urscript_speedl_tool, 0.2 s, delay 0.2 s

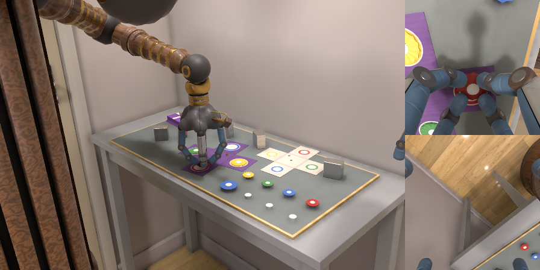R 423 356 620, 0 100 0, -65 0 76, 195, tips 0 -110 179, 109 0 179, 0 109 179, -109 0 179. L -35 550 1127, 1 100 0, -1 0 -100, 25, tips 0 21 178, 24 0 178, 0 -23 178, -25 0 178. Camera 598, -3 39 92, 100 7 0

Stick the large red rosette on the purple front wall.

speedl(in_tool([0.000, -0.002, 0.002, 0.00, 0.00, 0.00]), a=5) # right
rq_move(0) # right
set_thumb([0.000, 0.000, 0.000]) # right
set_index([0.000, 0.000, 0.000]) # right
set_middle([0.000, 0.000, 0.000]) # right
set_ring([0.000, 0.000, 0.000]) # right
speedl(in_tool([-0.004, -0.007, 0.000, -0.01, 0.01, 0.01]), a=5) # left
rq_move(242) # left
set_thumb([0.000, 0.000, 0.000]) # left
set_index([0.000, 0.000, 0.000]) # left
set_middle([0.000, 0.000, 0.000]) # left
set_ring([0.000, 0.000, 0.000]) # left
